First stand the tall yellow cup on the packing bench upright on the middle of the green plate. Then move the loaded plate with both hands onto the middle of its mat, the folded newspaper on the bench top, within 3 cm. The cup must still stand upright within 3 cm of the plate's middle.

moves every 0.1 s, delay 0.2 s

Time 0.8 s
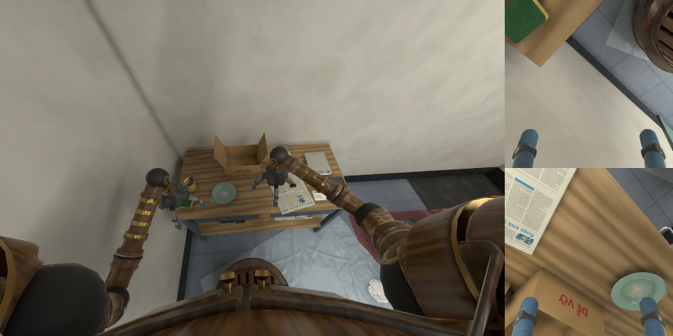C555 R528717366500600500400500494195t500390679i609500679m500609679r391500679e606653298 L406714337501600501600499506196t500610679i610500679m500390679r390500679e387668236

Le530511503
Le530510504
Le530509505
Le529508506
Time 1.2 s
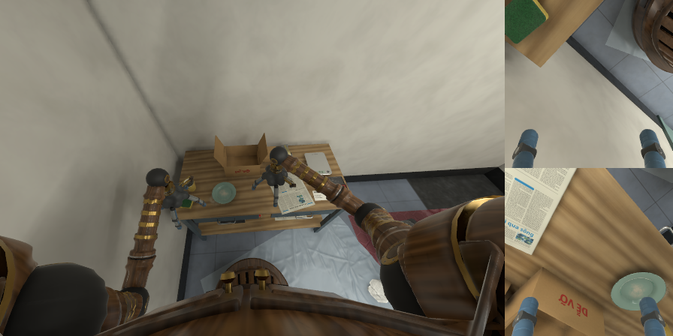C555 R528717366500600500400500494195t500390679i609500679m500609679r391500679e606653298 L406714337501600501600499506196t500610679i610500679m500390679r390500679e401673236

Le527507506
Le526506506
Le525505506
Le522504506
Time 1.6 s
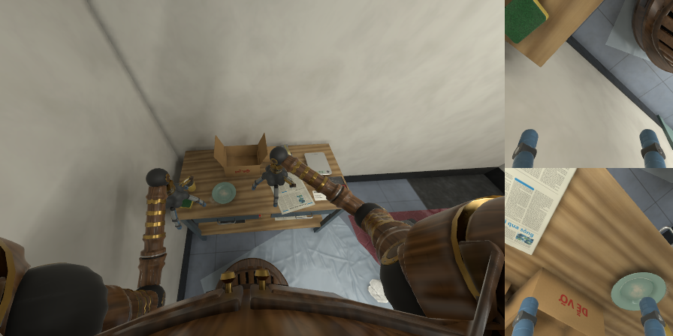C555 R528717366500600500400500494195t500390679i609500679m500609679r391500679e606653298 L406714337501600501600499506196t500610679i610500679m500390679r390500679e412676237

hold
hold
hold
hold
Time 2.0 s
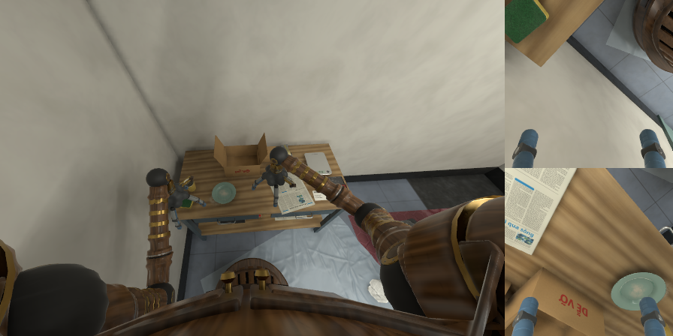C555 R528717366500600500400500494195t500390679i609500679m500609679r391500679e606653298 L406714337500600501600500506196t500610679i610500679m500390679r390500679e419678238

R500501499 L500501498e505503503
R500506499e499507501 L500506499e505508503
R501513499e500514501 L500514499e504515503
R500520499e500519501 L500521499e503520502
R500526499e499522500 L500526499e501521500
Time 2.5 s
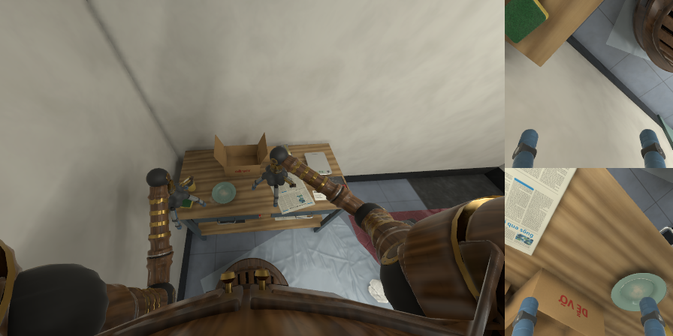C555 R528717366500600500400500494195t500390679i609500679m500609679r391500679e606653298 L406714337500600501600500506196t500610679i610500679m500390679r390500679e420678239

R500524499e499521500 L500524498e501521500
R500521499e499521501 L500521498e501521501
R500519499e499521501 L500520499e502521502
R500519499e499520501 L500519499e504521503
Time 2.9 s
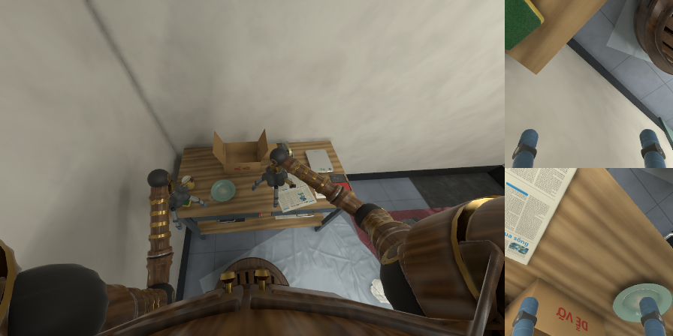C555 R528719366500600500400500494195t500390679i609500679m500609679r391500679e606654297 L406716337500600500600500506196t500610679i610500679m500390679r390500679e420678238

R500519499e500519501 L500519499e503521502
R500518499e500519502 L500518499e503521503
R500513499e500519503 L500514499e506521505
R500506499e500511502 Le506513505
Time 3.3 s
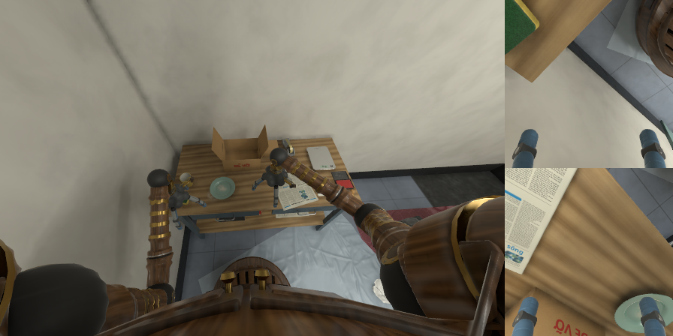C555 R528719366500600500400500494195t500390679i609500679m500609679r391500679e606654297 L406716337500600501600500506196t500610679i610500679m500390679r390500679e419678238

hold
hold
hold
hold
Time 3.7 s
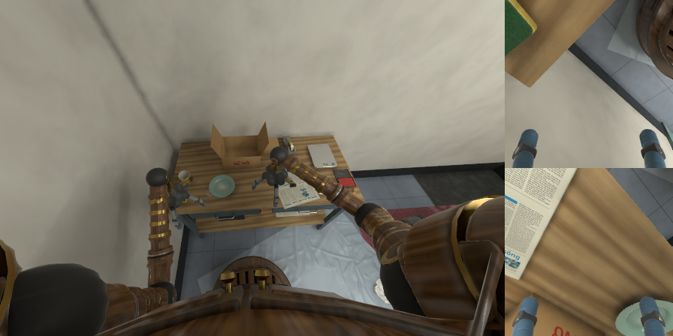C555 R528717366500600500400500494195t500390679i609500679m500609679r391500679e606653298 L406714337500600501600500506196t500610679i610500679m500390679r390500679e420678239

R498500500500503501500t500502500i498500500m500498500r502500500 L499501504501502500500t500498500i498500500m500502500r502500500
R497500501500507502500t500508500i492500500m500492500r508500500 L497501510502504500500t500492500i492500500m500508500r508500500
R495500502500511503500t500512500i488500500m500488500r512500500 L494500516504507500500t500488500i488500500m500512500r512500500
R494501504500514504500t500511500i489500500m500489500r511500500 L492500521506509500500t500489500i489500500m500511500r511500500
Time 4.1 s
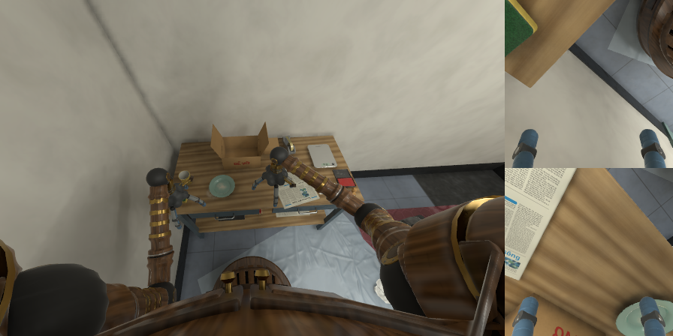C555 R527717366499600500400499496195t500391679i609500679m500609679r391500679e606654297 L406714338500600501600500505196t500609679i609500679m500391679r391500679e421678240

R493501505499516505500t500508500i489500500m500489500r511500500 L491501525506511500500t500492500i489500500m500511500r511500500
R493501504499517505500t500505500i489500500m500489500r511500500 L491502528507512501500t500495500i489500500m500511500r511500500
R493501504499517505500t500505500i489500500m500489500r511500500 L490502530507512501500t500495500i489500500m500511500r511500500
R493500505499516505500t500506500i489500500m500489500r511500500 L489501529507512502500t500494500i489500500m500511500r511500500
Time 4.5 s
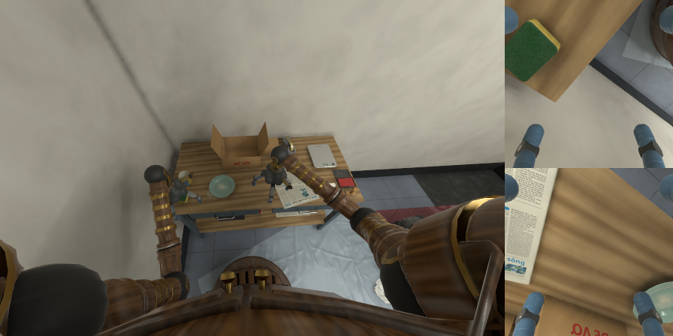C555 R525718368493600499402494516170t500405679i595500679m500595679r405500679e602657294 L403715347502600508600499491171t500595679i595500679m500405679r405500679e433678249

R492500504499516505500t500507500i489500500m500489500r511500500 L489500530508512503500t500493500i489500500m500511500r511500500
R492501504498516505500t500508500i489500500m500489500r511500500 L488500530508512503500t500492500i489500500m500511500r511500500
R492501504498517505500t500509500i489500500m500489500r511500500 L488500529508512503500t500492500i488500500m500512500r512500500
R492501504498517505500t500509500i489500500m500489500r511500500 L488501529508511503500t500491500i488500500m500512500r512500500
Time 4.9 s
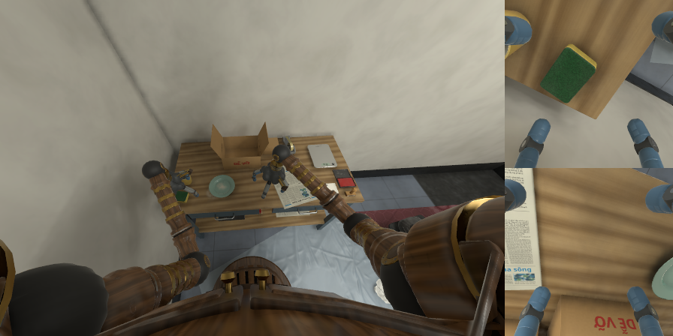C555 R521718370486599500410487541149t500412679i581500679m500581679r419500679e596662290 L398716361503598517596501473150t500588679i581500679m500419679r419500679e447676262

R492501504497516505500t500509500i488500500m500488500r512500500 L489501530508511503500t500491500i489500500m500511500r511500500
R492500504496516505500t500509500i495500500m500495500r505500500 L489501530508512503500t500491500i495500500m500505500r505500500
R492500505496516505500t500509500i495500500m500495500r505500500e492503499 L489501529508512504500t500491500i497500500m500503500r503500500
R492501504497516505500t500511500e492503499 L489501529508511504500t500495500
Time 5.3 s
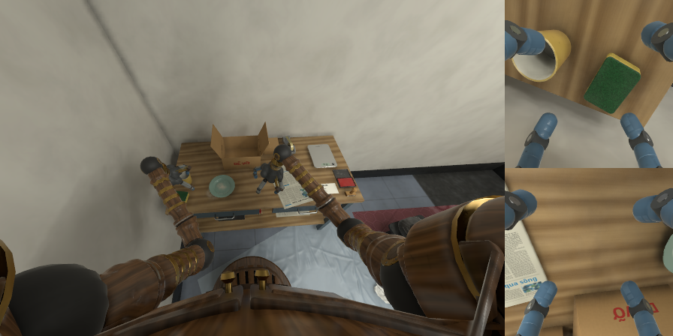C555 R518719373478598500424483563124t500424679i567500679m500567679r433500679e591665287 L394716375505596527590508456124t500577679i567500679m500433679r433500679e449673273

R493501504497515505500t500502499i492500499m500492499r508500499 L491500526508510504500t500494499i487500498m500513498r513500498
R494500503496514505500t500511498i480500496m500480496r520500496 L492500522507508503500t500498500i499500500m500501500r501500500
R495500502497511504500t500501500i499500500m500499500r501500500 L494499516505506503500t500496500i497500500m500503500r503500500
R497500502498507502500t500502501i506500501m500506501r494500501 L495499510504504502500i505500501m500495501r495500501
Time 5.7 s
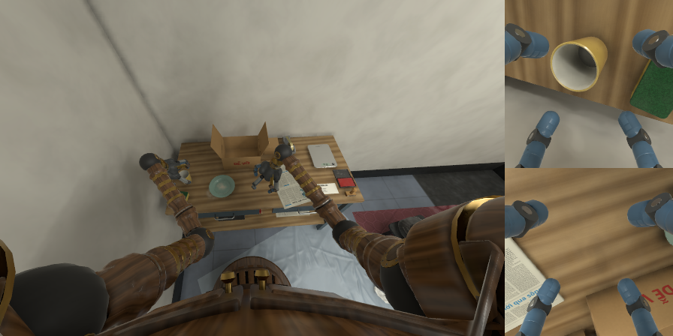C555 R514719375471596500443482580107t500435679i562500679m500562679r438500679e587667286 L389717388506593536580517443111t500568679i562500679m500438679r438500679e449670281

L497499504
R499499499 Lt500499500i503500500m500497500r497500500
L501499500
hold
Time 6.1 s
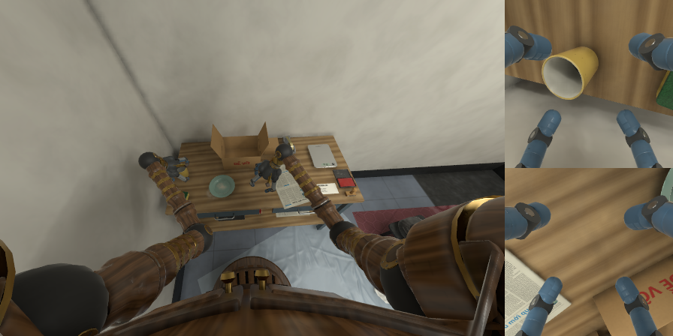C555 R512720376467594500454484587103t500437679i560500679m500560679r440500679e585668285 L387717393506591540576522438107t500564679i562500679m500438679r438500679e448668284

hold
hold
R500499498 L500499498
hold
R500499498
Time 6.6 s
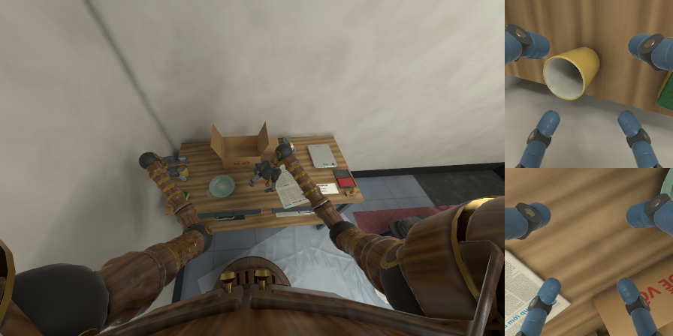C555 R512719376467594500454484587105t500437679i562500679m500562679r438500679e585668285 L387717393506591540576522439108t500564679i563500679m500437679r437500679e448668284

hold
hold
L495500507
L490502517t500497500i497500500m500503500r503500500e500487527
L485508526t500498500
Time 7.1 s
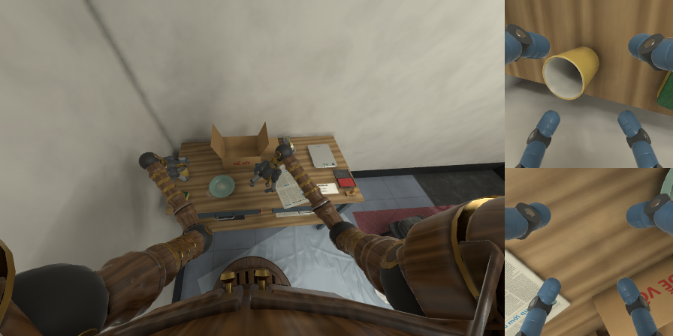C555 R512719376467594500453484587105t500437679i562500679m500562679r438500679e585668285 L387717393506591540576522439108t500564679i563500679m500437679r437500679e448669284

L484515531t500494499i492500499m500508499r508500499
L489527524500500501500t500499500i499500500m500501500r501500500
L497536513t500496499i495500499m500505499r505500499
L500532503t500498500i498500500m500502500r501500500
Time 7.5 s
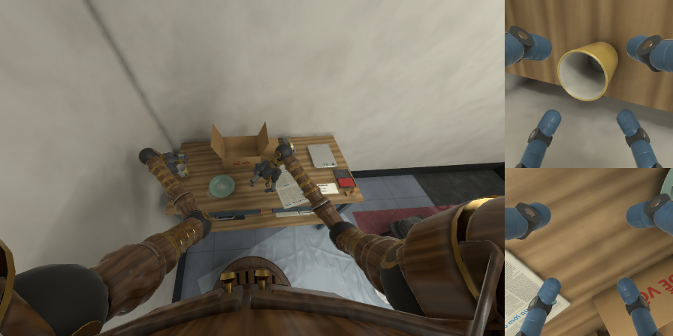C555 R512719376467594500453484587105t500437679i562500679m500562679r438500679e585668285 L382721404507591540576521438102t500561679i560500679m500440679r440500679e445662297

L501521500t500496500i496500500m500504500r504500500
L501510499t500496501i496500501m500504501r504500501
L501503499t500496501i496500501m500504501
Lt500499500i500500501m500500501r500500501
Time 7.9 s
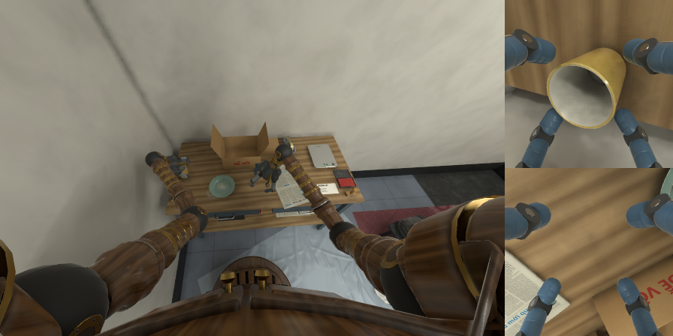C555 R512719376467594500453484587105t500437679i562500679m500562679r438500679e585668285 L381735408506592540576522438094t500557678i556500678m500444678r443500678e443661299

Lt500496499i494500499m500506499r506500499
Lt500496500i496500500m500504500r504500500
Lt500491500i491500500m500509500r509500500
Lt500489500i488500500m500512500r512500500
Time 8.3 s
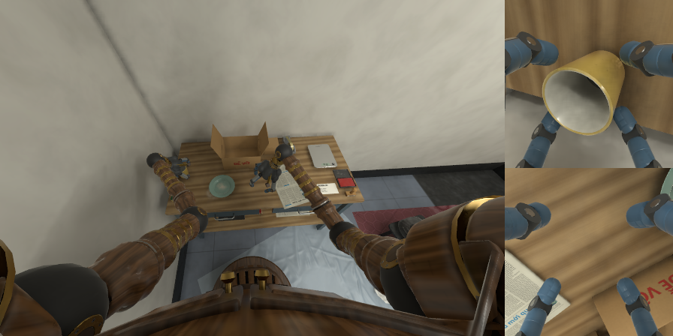C555 R512719376467594500453484587105t500437679i562500679m500562679r438500679e585668285 L381736408506591540576522438087t500554679i553500679m500447679r447500679e442661298

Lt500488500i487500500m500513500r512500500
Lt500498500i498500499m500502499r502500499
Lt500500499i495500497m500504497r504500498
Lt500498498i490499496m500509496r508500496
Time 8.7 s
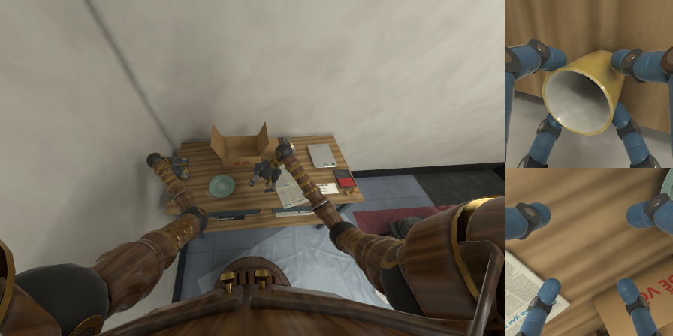C555 R512719376467594500453484587105t500437679i562500679m500562679r438500679e585668285 L381736408506591540576522438064t500541679i543500680m500457680r457500679e443661298

Lt500495498i488499496m500511496r511500496
Lt500496498i489499496
hold
R500499499500501500500t500504500i497500500m500497500r503500500 L500497499m501509497
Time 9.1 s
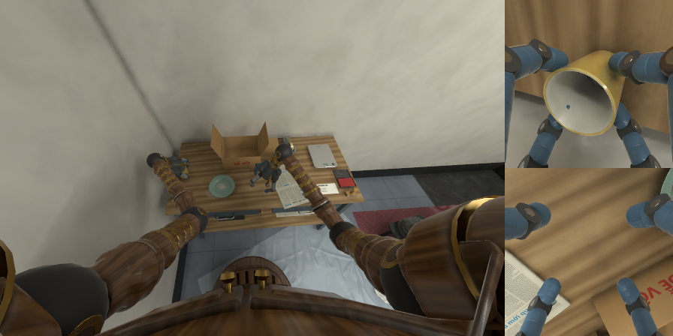C555 R512719376467594500453484587105t500437679i562500679m500562679r438500679e585668285 L381736408506591540576522438061t500540678i542501678m499459678r458501678e443661298

R499499500499503501500t500509500i491500500m500491500r509500500 L500489499
R497500501498506502500t500513500i488500500m500488500r512500500 L502479498r510498496
R495500502496511504500t500513500i488500500m500488500r512500500 L511470496e511500499
R494500503495514505500t500513500i488500500m500488500r512500500 L522467492e516503493
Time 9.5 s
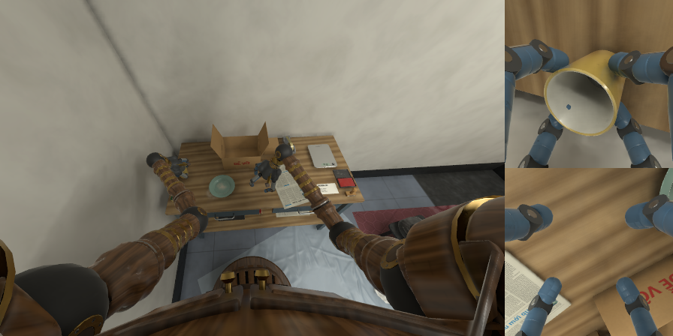C555 R512719376467594500455484588098t500441679i559500679m500559679r441500679e585668285 L381734408506591540576522438061t500540677i542501678m499459678r458501678e443661298

R494500504494515505500t500513500i488500500m500488500r512500500 L535476487e519509482
R493501505494516505500t500513500i487500500m500487500r513500500 L544489483
R493501505494516505500t500514500i487500500m500487500r513500500 L548496483
R492500504493515506500t500509500i487500500m500487500r513500500 L548498483
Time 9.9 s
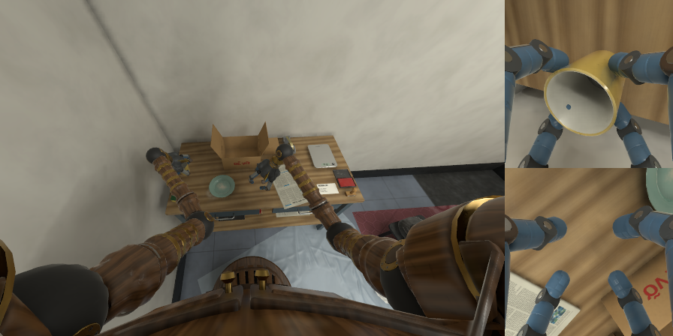C555 R509719378461592500474489596065t500459679i544500679m500544679r456500679e582669285 L390722404505591541576523439061t500540677i542501678m499459678r458501678e449664293

R492500504493515506500t500507499i494500499m500494499r506500499 L548499482
R492501505493516505500i494500499m500494499r506500499 L549500482m502509497
R492501505492515505500t500504498i496500498m500496498r504500498 L549500482
R493500505492515505500t500501500i498500500m500498500r502500500 L549500482t500497499e497508471
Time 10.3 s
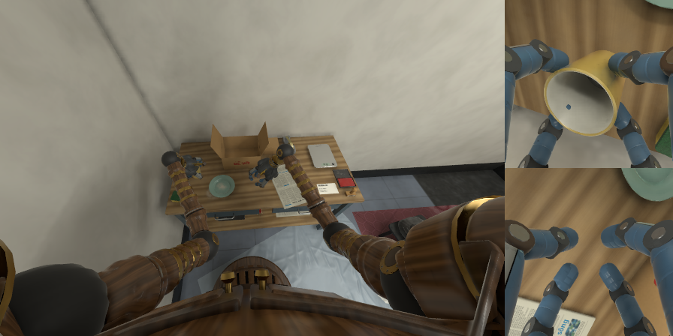C555 R505720381453588500498499600038t500472679i530500679m500530679r470500679e579670285 L411721397505591541576523439061t500540677i542501678m499459678r458501678e453671276

R492500505492515505500t500501499i499500499m500499499r501500499 L549500482
R492501504491515506500t500503499i495500498m500495498r505500498 L549500482i490498497r510499497
R492501504491514506500t500499500i500500501m500500501r500500501 L544505483m501509497
R493500504492512505500t500502499i497500499m500497499r503500499 L538511486
